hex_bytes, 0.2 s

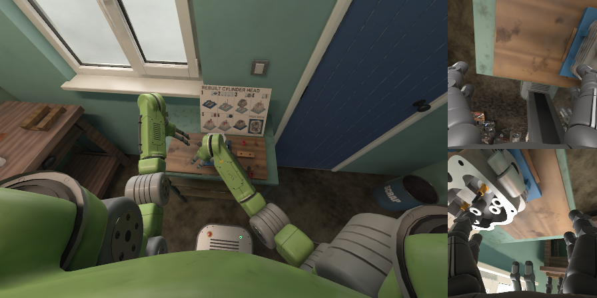R -100 659 384, -26 88 39, -56 19 -80, 126, tips 18 -74 147, 18 74 146, -18 74 146, -18 -74 146. L -264 628 432, -1 100 3, 100 1 7, 126, tips 19 83 142, 18 -82 142, -18 -82 142, -18 82 142. Base. Head 5 58. Camera 810, 0 85 53, 100 0 0

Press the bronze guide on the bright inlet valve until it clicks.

7536D48CF800800800000800800800800800800800800800800800800800800800800800800000800800800800800800800800800800800800800800800800800
